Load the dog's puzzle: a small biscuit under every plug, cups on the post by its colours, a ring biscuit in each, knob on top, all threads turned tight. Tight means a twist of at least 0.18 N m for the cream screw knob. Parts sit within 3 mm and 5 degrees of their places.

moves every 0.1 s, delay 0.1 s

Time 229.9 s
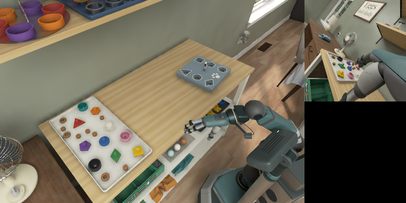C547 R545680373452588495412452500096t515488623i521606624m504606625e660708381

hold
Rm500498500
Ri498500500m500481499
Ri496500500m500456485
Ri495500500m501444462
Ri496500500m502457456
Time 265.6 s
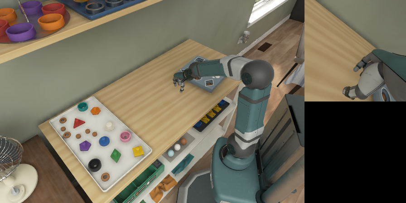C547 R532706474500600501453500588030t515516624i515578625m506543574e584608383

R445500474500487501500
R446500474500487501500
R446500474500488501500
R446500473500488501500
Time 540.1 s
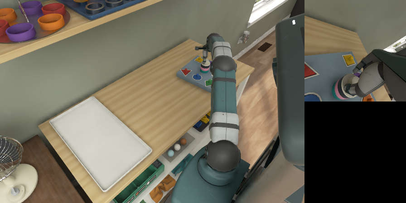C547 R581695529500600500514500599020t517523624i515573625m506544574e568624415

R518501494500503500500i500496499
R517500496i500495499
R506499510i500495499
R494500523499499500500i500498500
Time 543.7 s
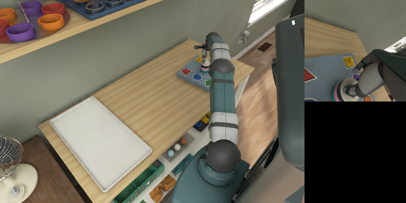C547 R581696533500600499514501599023t517521625i516572625m506544574e568629417

hold
Rt498501500
Rt498499500
R500500500500499499500t497491500i499508500
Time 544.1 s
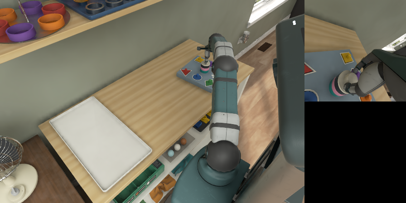C547 R584695530500600500516500599019t518524624i516572625m506544574e569625415

R500501500500494496500t497480500i499515500
R499500500499489492500t499482500i500514500
R498499500499486490500t500489500
R498501500500486490500t500497500
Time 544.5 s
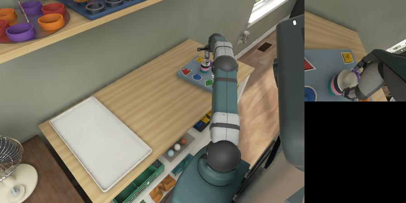C547 R584695530506600499507500600041t515509624i515585625m506544574e569625415

R498505500501487490500
R497508499501487490500t500501500
R497509499501487490500
R498509499501489491500
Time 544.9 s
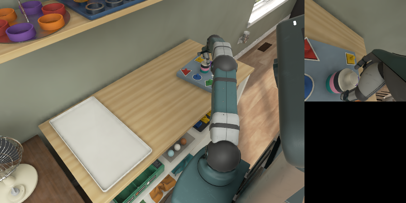C547 R584697530521598503487500599045t515506624i515587625m506544574e568624415

R499505499501494495500
R500502500
hold
R500500500500500500500
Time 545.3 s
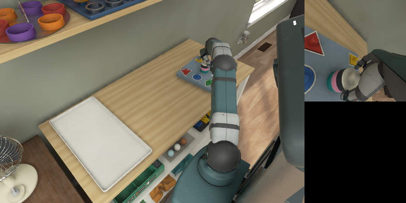C547 R584699530529596507476500597044t515506624i515588625m506544574e568624415

Rt500505500i500494500
hold
hold
Rt500504500i500495500
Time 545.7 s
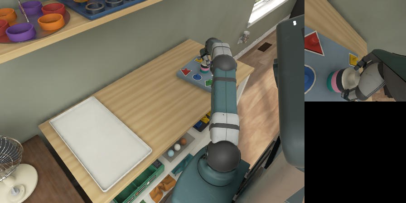C547 R584699530529596507476500597039t515510624i515583625m506544574e568624415

Rt500499500i500495500
Ri500495500
Rt500501500i500499500
Rt500509500i500493500m500500499
Rt501516499i501487498m501500497
Rt501518498i502483497
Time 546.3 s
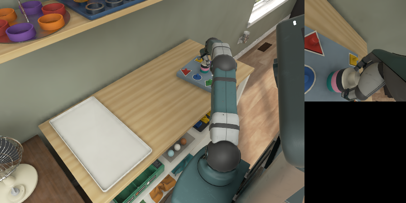C547 R584699530529596507476500597035t515511624i515579625m506544573e568624415

R500500500500501501500m500500497
R501500500499506505500t500518498i502482497m500500497
R501500501498511509500m500500497
R501500501498513510500m500500497
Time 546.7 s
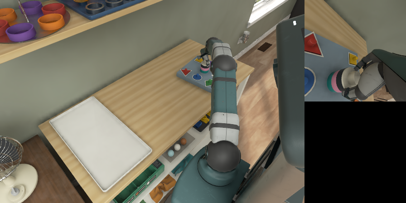C547 R584699530524597504483500598033t515512624i516577625m506544569e568624415

R502499500499514510500
R503500500500514510500t504518498m500500497
R503500500500515511500
R503500500501515511500t507518498m500500497
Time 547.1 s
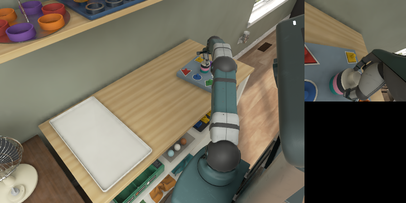C547 R584699530509600500503500600033t511513624i516577625m506544566e569626416

R503500499501514509500
R503500499501508506500
R503501499500503502500t508517498i500484497m500501498
hold
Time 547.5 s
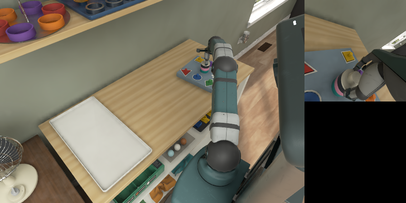C547 R584699530498600500518500598032t512513624i517576625m506544564e569626416

hold
R503500499501505503500
R503501499501509506500
R503501499502511507500
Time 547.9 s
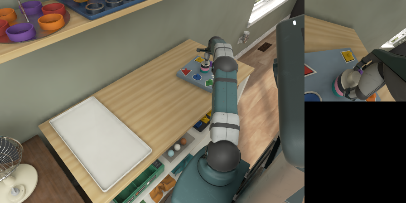C547 R584699530495600501522500597032t513513624i516576625m506545562e570626416

R504501499502510507500
R504501499501507504500t509517498
R503501499500503502500
hold
